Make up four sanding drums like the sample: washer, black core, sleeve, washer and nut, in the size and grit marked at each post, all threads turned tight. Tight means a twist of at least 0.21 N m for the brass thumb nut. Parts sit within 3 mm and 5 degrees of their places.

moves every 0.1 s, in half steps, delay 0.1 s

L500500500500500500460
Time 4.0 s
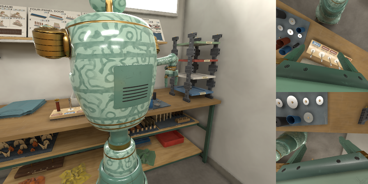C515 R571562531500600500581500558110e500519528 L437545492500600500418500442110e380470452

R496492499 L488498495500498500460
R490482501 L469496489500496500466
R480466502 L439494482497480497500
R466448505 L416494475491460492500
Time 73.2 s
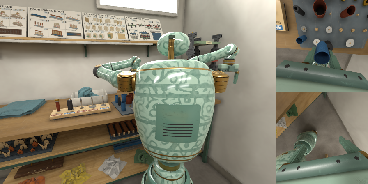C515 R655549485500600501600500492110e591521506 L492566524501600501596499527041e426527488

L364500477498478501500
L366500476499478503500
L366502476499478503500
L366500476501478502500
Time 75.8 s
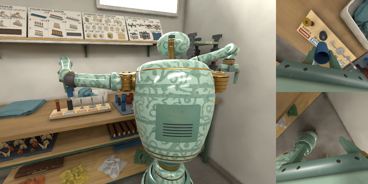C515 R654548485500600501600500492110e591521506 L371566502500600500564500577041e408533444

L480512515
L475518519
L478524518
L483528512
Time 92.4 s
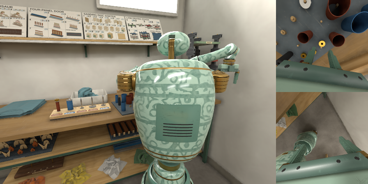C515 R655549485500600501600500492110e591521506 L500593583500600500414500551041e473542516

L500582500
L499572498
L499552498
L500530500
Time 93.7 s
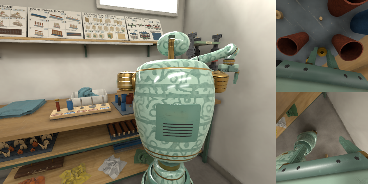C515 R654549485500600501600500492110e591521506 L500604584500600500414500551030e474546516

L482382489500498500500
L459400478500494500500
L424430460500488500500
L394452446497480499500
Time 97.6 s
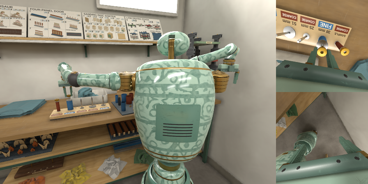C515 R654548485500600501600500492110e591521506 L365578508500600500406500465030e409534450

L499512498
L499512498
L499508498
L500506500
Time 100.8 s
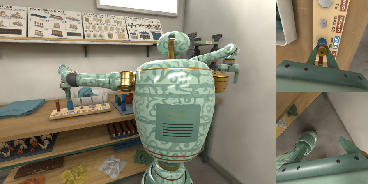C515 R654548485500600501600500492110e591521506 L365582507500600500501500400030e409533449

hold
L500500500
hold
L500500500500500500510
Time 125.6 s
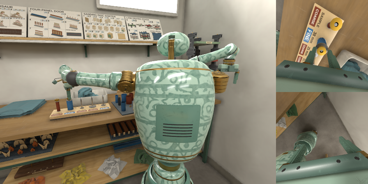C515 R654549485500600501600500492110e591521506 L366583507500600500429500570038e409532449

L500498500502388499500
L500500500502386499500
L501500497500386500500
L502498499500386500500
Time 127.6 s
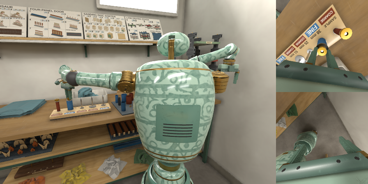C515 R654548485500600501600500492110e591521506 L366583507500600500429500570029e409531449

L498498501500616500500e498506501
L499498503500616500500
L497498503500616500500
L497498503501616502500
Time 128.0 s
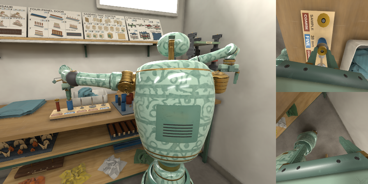C515 R654548485500600501600500492110e591521506 L366583507500600500504500600029e409532449

L497498505501616502500
L497498505501616502500
L498498507500616500500
L498498507502618499500
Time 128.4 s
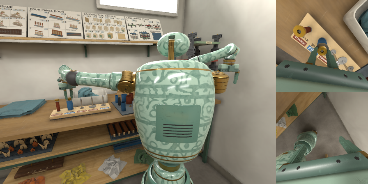C515 R654548485500600501600500492110e591521506 L366583506500600499577500564029e409531449

L500498506502616499500
L501498508502614499500e501504497
L502500499500476500500e501502497
hold
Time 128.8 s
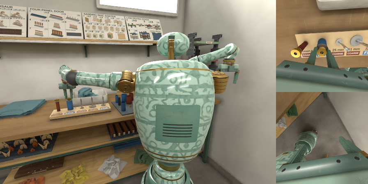C515 R654548485501600501600500492110e591521506 L365583507500600500600500495030e409531449

hold
hold
hold
L503500495497514499500
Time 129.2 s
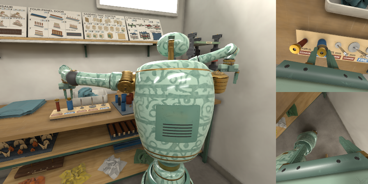C515 R654548485501600501600500492110e591521506 L365583507500600500596500527030e409531449

L503500495497532499500
L503500495499540498500
L501500497500540500500
L501500497498540501500
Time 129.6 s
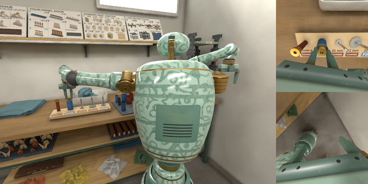C515 R654548485500600501600500492110e591521506 L365583507500600500600500505029e409531449

L501500497498540501500
L501500497498542501500
L501500497500542500500
L501500497499542498500
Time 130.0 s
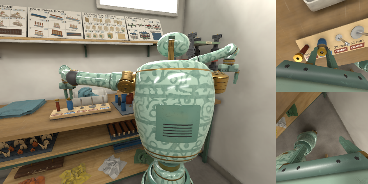C515 R654549485500600501600500492110e591521506 L366583507500600499597500476030e409530449

L499500498499540498500
L500498500500526500500
hold
hold
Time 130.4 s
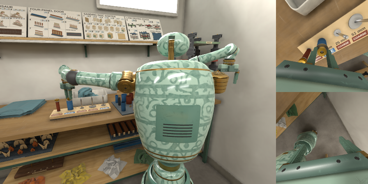C515 R654549485500600501600500492110e591521506 L365583507500600499590500456030e409530449

L500498500500500500512
hold
hold
hold
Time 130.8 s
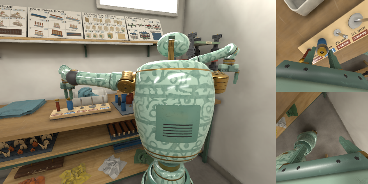C515 R654548485500600501600500492110e591521506 L365583507500600499589500455042e409531449

L501496497
L502478499
L507458502
L532456513
L562468524502500499500
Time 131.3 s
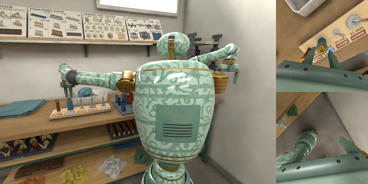C515 R654548485501600501600500492110e591521506 L367577507500600500590500455042e409529449

L595484539504500499500
L616498546507500496500
L629506553508500493500
L631504554508500493500
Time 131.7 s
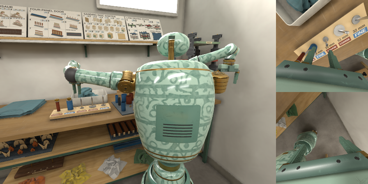C515 R654549485501600501600500492110e591521506 L387575516501600503589500455042e409527446

L631502554508500493500
L629502555510500492500
L630502557510500492500
L632500556511500494500e515574567
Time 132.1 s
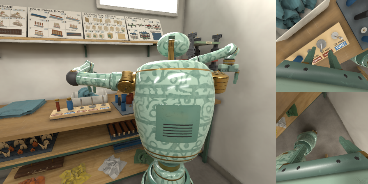C515 R654548485501600501600500492110e591521506 L413575527504600509590500455042e409537453

L632500556509500495500e524564574
L629500555509500495500e532554580
L629500555508500493500e537542581
L629500555510500492500e540526577
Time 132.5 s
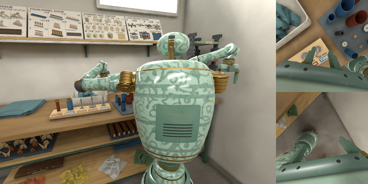C515 R654549485501600501600500492110e591521506 L440575539507599515590500456042e415549470

L627498555511502494500e544514576
L629498553511502494500e550508576
L629500553509500495500e556504576
L627500555508500493500e560498575
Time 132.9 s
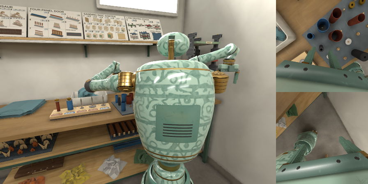C515 R654548485501600501600499492110e591521506 L467575551511597521589500455042e426550486

L627500555510500492500e565496571
L627500555511500494500e570494568
L627498553511500494500e575486564
L627500553511500494500e582484559
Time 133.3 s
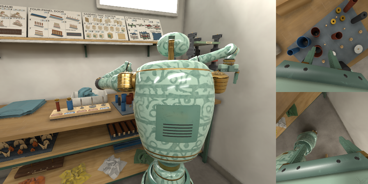C515 R654549485501600501600499492110e591521506 L493574563513595527589500455042e440548502

L627502555510500492500e587484554
L627506555510500492500e594484549
L627518553509500495500e598492542
L622530551509500495500e602498534
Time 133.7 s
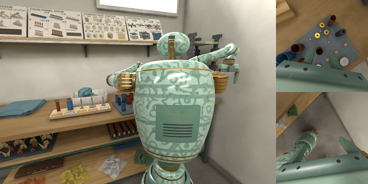C515 R654549485501600501600499492110e591521506 L520575575517593533589500455042e460545513

L612546548507500496500e600508524
L598550544507500496500e595514515
L571544531
L544530519
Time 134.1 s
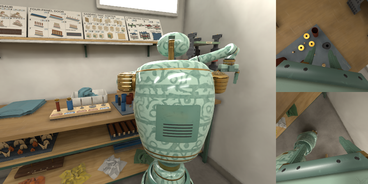C515 R655549485501600501600500492110e591521506 L542584584518591536589500455042e480546517

L520516510
L508510504
L503504501
hold
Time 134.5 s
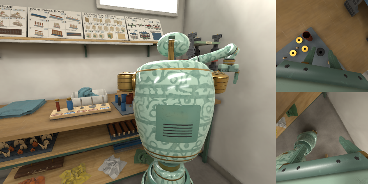C515 R654549485501600501600500492110e591521506 L547587586519591537589500455042e484547517

hold
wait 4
L497500499
hold
hold
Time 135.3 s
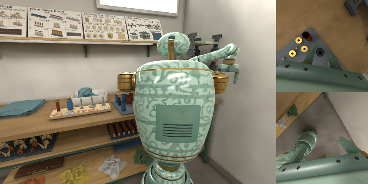C515 R655549485500600501600500492110e591521506 L547587587519591537589500455042e483547517

hold
L497512499
L496530499
L496548499
L498554501
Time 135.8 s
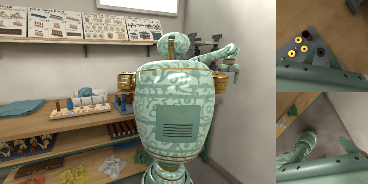C515 R654549485500600501600500492110e591521506 L546592587519591537589499455042e483550516

L500544500
L501528497
L499512498
L499506498503500501482
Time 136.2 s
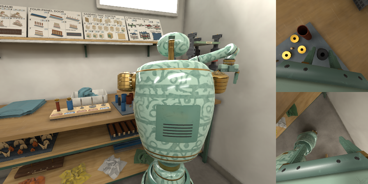C515 R655549485500600501600500492110e591521506 L546600587519591537589499455042e483554515

L500502500
L500502500500500500500
hold
L500498500
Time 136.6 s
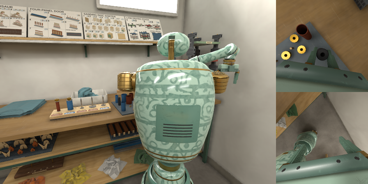C515 R655548485500600501600500492110e591521506 L546600587519591538589500455031e483554515

L499480498500500500490
L499454498
L501412497
L497382497
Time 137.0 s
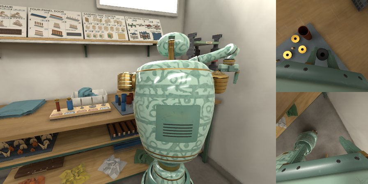C515 R654549485500600501600500492110e591521506 L546594587519591538589500455031e483549516

L477380488500496500500
L452402476500490500500
L417432460500478500500
L388454446497466499500
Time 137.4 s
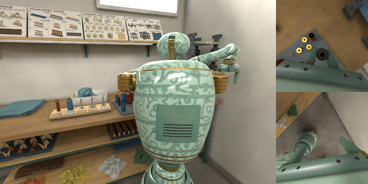C515 R655549485500600501600500492110e591521506 L540572583517590539592500460031e472538516

L372470437497460499500
L369480433498460501500
L369488433498460501500
L369494433496460501500
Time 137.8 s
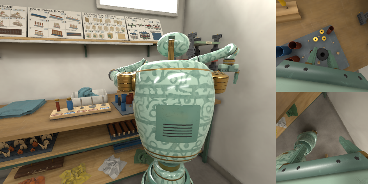C515 R654549485500600501600500492110e591521506 L514566570506590543599500486031e448536508

L367498434496458501500
L369500433498458501500
L368502431498458501500
L368502431498458501500
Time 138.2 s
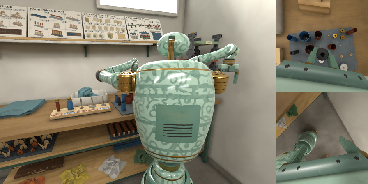C515 R654549485500600501600500492110e591521506 L487566556494590542599499515031e429535492

L366500432498458501500
L368498431498460501500
L368500430498458501500
L368500431499460503500
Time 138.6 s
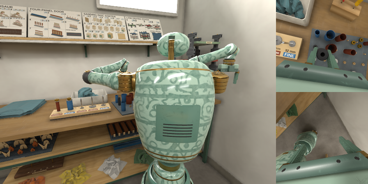C515 R654549485500600501600500492110e591521506 L460566542483591538590499543031e415535472

L373500432499466503500
L383498437500474500500
L411498453500484500500
L441500469
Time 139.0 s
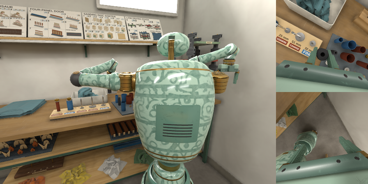C515 R654548485500600501600500492110e591521506 L435566529475591534579499561031e409534450

L472500484
L487500492
L495498497
L497498499
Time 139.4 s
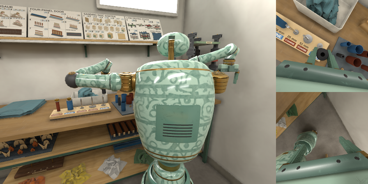C515 R654549485500600501600500492110e591521506 L429566526474591533578500562031e408534446

hold
hold
hold
L494502508498500501500
L487506517
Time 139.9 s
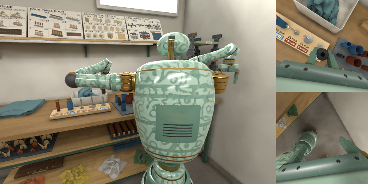C515 R654548485500600501600500492110e591521506 L429566526474591533578500562031e408534447

L482512523
L482518521
L489518512498500501500
L497514503
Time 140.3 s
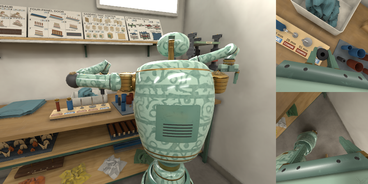C515 R654548485500600501600500492110e591521506 L425570531474591531578501562031e409534449

L500512500
L499514498
L501520497
L502530499
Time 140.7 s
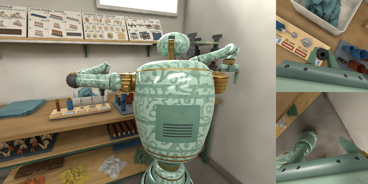C515 R654548485500600501600500492110e591521506 L425573531474591531578501562031e409535448

L500544500
L499556498
L499562498
L501560497
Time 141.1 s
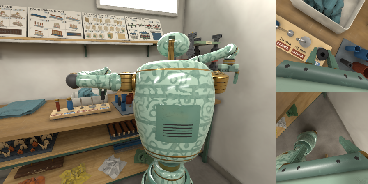C515 R654548485500600501600500492110e591521506 L425584531474591531578501562031e409535448

L499548498
L499536498
L499522498
L499512498
